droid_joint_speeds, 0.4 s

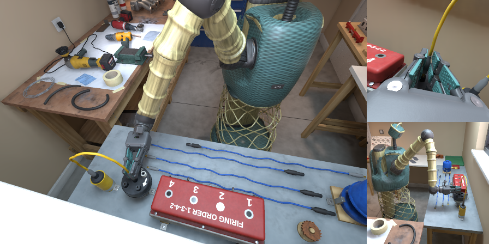R joints 142 17 -49 123 139 -88 27, 646 -660 996, 100 -8 -1, -8 -100 0, 13. Torso joints 503. Base. Camera 868 -440 1536, -61 -6 -79, 1 100 -8

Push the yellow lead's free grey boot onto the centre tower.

[-0.06, 0.04, 0.03, -0.02, 0.02, -0.02, -0.03, 1.00, -0.003, 0.000, 0.000, 0.000]
